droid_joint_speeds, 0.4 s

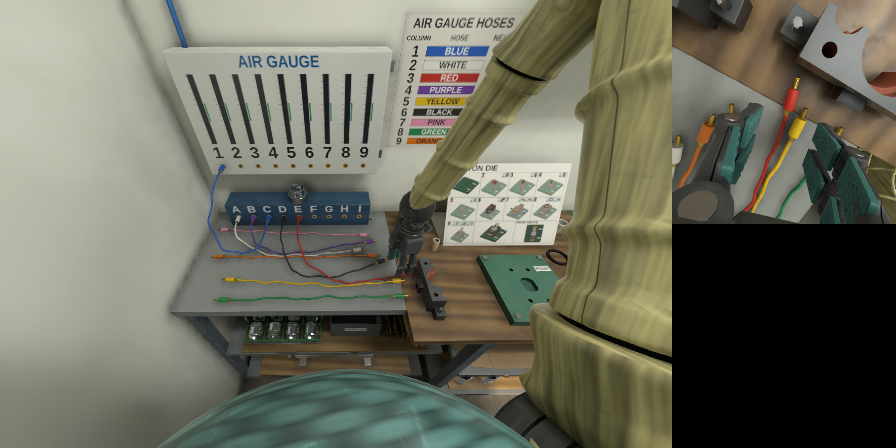R joints 142 16 -2 130 -48 -15 123, 547 -305 940, 0 0 -100, -100 -3 0, 53. Torso joints 712. Base. Camera 131 -17 1564, 70 -14 -70, -19 -98 0

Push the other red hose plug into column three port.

[-0.08, -0.06, 0.03, -0.03, 0.02, 0.05, 0.03, 0.68, 0.000, 0.000, 0.000, 0.000]
